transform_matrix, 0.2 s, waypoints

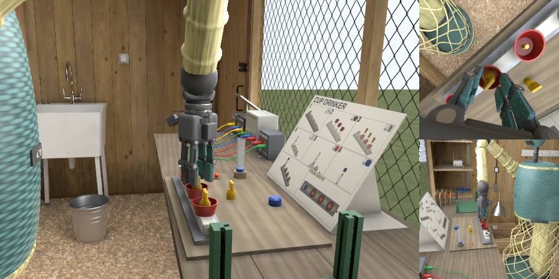R 506 184 102, 0 0 -100, 84 55 -1, 36. Base. Camera 368 -652 374, 19 96 -21, 98 -19 1
matrix: -0.548 0.837 -0.005 0.506 0.837 0.548 -0.002 0.184 0.001 -0.005 -1.000 0.102; gripper: 0.036
base: 0.000 0.000 0.000

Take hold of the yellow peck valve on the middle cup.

matrix: -0.879 0.477 -0.003 0.506 0.477 0.879 0.005 0.184 0.005 0.003 -1.000 0.102
